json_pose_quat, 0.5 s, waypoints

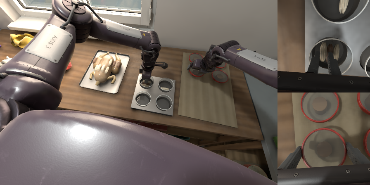R 700 -168 53, 41 4 -91, 9 -100 -1, 100. L 529 117 39, 0 0 -100, -99 -14 0, 18. Base. Camera 119 21 663, 44 16 -89, 34 -94 0
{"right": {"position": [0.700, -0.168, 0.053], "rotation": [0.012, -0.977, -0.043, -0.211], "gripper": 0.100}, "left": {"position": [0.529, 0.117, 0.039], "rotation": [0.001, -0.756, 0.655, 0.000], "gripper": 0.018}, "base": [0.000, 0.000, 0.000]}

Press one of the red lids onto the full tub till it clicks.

{"right": {"position": [0.666, -0.121, 0.087], "rotation": [0.019, -0.974, -0.092, -0.208], "gripper": 0.090}, "left": {"position": [0.529, 0.117, 0.041], "rotation": [0.000, -0.755, 0.655, -0.001]}}
